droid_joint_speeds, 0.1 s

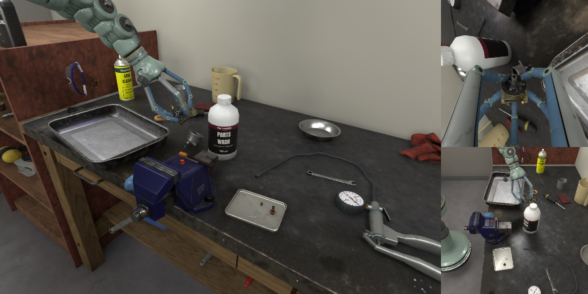R joints 10 22 8 11 -40 16 -58, 635 -400 115, 18 -53 -83, 65 70 -30, 50, tips 0 -32 190, 32 -10 191, 18 25 191, -17 24 192, -28 -9 191. Torso joints 232. Camera -115 -677 456, 84 16 -51, 21 -98 3

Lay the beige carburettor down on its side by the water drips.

[0.05, 0.10, 0.14, -0.20, 1.18, 0.06, -0.30, 0.81, 0.000, 0.000, 0.000, 0.000, 0.000, 0.000, 0.000, 0.000, 0.000, 0.000, 0.000, 0.000, 0.000, 0.000, 0.000, 0.000]
